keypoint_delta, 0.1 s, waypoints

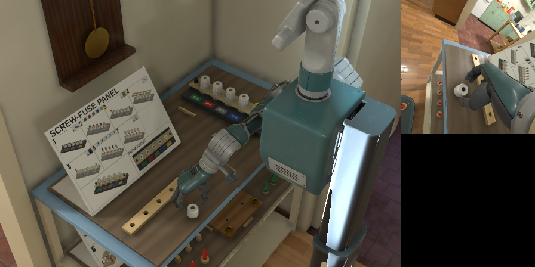R -26 1240 1054, 1 100 0, -95 1 -33, 47, tips 15 16 124, 23 78 125, 6 78 125, -10 40 66, -21 39 59. Base. Camera 1309, 0 67 74, 100 0 0

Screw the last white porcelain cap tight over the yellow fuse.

R501512500504499501496499498t500500500i500500500m500500500l500500499 B500500500
